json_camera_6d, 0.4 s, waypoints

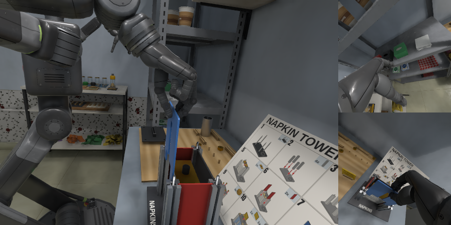R 10 0 379, -2 96 29, 99 -1 13, 0, tips 16 39 124, 24 53 125, 6 53 125, -10 43 55, -22 42 51. L -324 -411 1211, -9 95 30, -88 6 -46, 96, tips 15 12 123, 21 -106 124, 4 -106 125, -13 -107 122, -28 -104 102. Base. Camera 399, 9 -95 -30
{"right": {"position": [0.010, 0.000, 0.379], "rotation": [-0.125, -0.293, 0.948, 0.992, -0.013, 0.127], "gripper": 0.000, "thumb": [0.016, 0.039, 0.124], "index": [0.024, 0.053, 0.125], "middle": [0.006, 0.053, 0.125], "ring": [-0.010, 0.043, 0.055], "little": [-0.022, 0.042, 0.051]}, "left": {"position": [-0.324, -0.411, 1.211], "rotation": [0.459, 0.307, -0.833, -0.884, 0.061, -0.464], "gripper": 0.096, "thumb": [0.015, 0.012, 0.123], "index": [0.021, -0.106, 0.124], "middle": [0.004, -0.106, 0.125], "ring": [-0.013, -0.107, 0.122], "little": [-0.028, -0.104, 0.102]}, "base": [0.000, 0.000, 0.000]}

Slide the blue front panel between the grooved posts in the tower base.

{"right": {"position": [0.003, 0.073, 0.402], "rotation": [-0.126, -0.294, 0.947, 0.992, -0.013, 0.128], "gripper": 0.000, "thumb": [0.017, 0.048, 0.121], "index": [0.023, 0.048, 0.124], "middle": [0.006, 0.049, 0.123], "ring": [-0.011, 0.044, 0.055], "little": [-0.022, 0.042, 0.051]}, "left": {"position": [-0.324, -0.411, 1.210], "rotation": [0.459, 0.307, -0.833, -0.883, 0.060, -0.465], "gripper": 0.096, "thumb": [0.015, 0.012, 0.123], "index": [0.021, -0.106, 0.124], "middle": [0.004, -0.106, 0.125], "ring": [-0.013, -0.107, 0.122], "little": [-0.028, -0.104, 0.102]}, "base": [0.000, 0.000, 0.000]}
